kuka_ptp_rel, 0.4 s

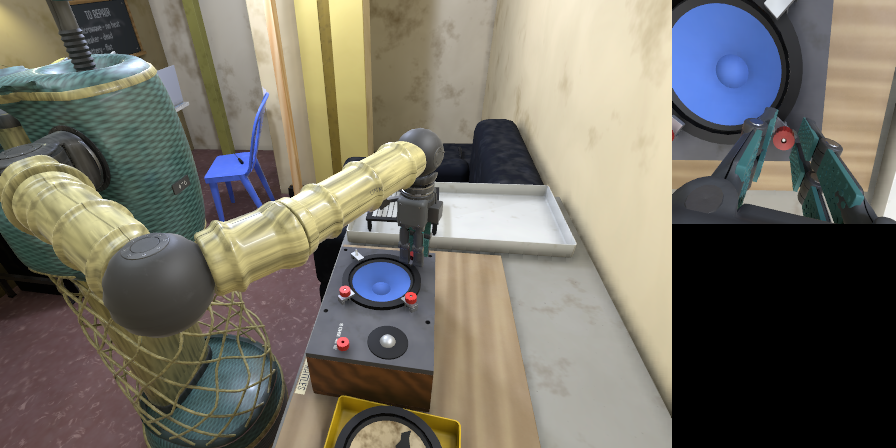R joints 92 28 88 93 -88 -89 -103, 779 -10 1032, 0 -1 -100, 20 98 -1, 26. Torso joints 710. Base. Camera 854 -664 1551, -30 78 -56, 95 31 -8

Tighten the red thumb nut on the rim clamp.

PTP_REL {A1 0.03, A2 0.01, A3 -0.03, A4 -0.06, A5 0.03, A6 0.01, A7 -0.48}
GRIP(0.0)
